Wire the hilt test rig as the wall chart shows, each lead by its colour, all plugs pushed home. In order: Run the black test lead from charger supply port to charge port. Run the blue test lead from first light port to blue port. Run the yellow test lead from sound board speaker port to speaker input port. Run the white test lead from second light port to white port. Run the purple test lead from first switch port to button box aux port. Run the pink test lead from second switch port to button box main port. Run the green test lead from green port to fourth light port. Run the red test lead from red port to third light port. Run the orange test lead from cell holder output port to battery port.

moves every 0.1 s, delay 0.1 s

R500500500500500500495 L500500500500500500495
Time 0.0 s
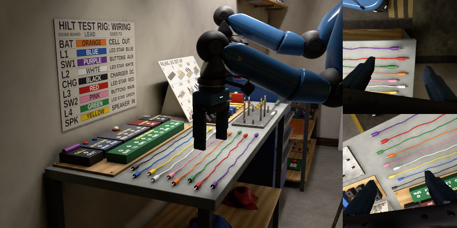C513 R546549589500600500441500419094e621514576 L524570470500600500441500419094e599537477

R502501503501498500500 L499500502499502500500
R504502508502495499484 L497500506497505500484
R507505515504492498500 L495500511496508499500
R509506522506489498490 L493501516494511499485
R511507524507486497500 L492501519493513499500
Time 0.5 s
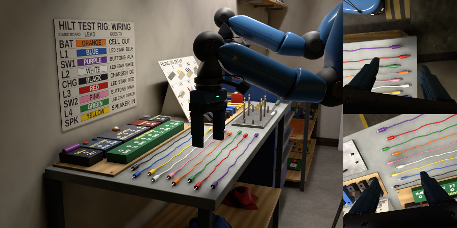C513 R548550593502600505449505414071e622515577 L522571473501600495434497425071e598537478

R512507524507486496489 L493500520493513499489
R513506524506486495500 L493499520492513499500
R513505523506486495490 L493498520492514499490
R514505523506486495500 L494498521493514499500
R514505523506487494490 L495498522493513499489
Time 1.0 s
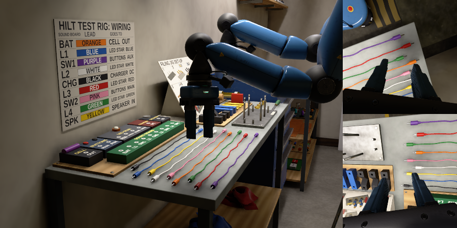C513 R555554607507598518475519405046e626518579 L517570484500598480417489446047e594535483

R515504523506487493500 L495497522492513499500
R515503522506486493489 L495497523492514499490
R516503521505486492500 L496497523493514500500
R516503521505487491495 L497496524493513500495
R516502521505487491500 L497495525492513500500
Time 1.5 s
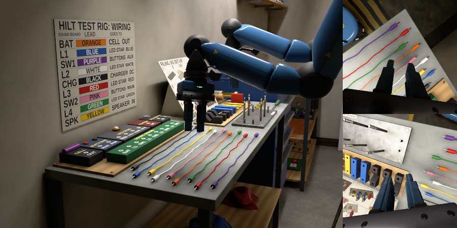C513 R563556620513594531504530405020e630521581 L515569497494594466405484472020e591534489

R517502520504487491500 L498494525492514500500
R518501520504487490500 L499494526492514500500
R518501519504488489500 L500494526492513500500
R518500519503488489500 L501493526492513500500
R518500518502488489500 L501493527492513500500
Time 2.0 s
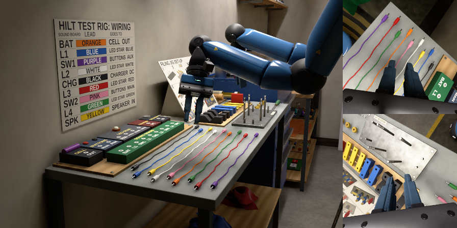C513 R573557631522588542534534412020e633523582 L514566512484588455402482500020e589532497

R518499517502488488500 L502492528492513500500
R518498517502488487500 L504492528492514501500
R519498517502489487500 L505491528492514501500
R520498516502489487500 L506490529492513501500
R520497515501489487500 L507490529492513501500
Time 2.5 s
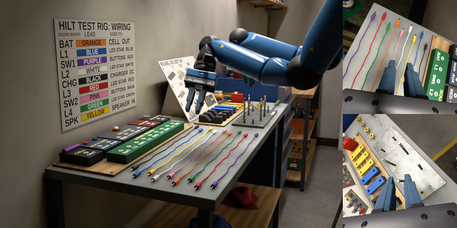C513 R583556641531580551560525424020e637525583 L515561528471580447405484528020e590530505

R519497515500489486500 L508490529491513501500
R519497514500490485500 L508489530491513502500
R520496514500490485500 L510489530492513502500
R517496512500492487500 L510490526493511501500
R513496508500494490500 L508492520494508501500
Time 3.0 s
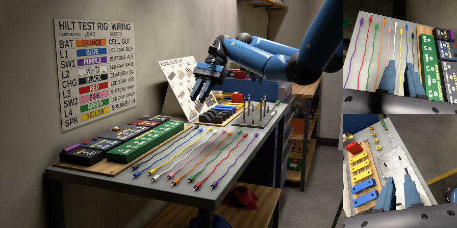C513 R594555649541570559578506438020e642527584 L520556544455569444416488553020e593528513

R508498504499496494500 L505495512497505501500
hold
hold
hold
hold
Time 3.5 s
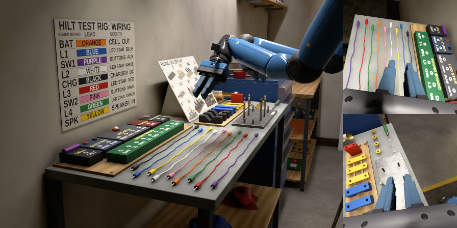C513 R596554651543567560581500442020e643528584 L521554549451567444420490559020e595528516

hold
B504504503
B509510508
B515516513
B520522518
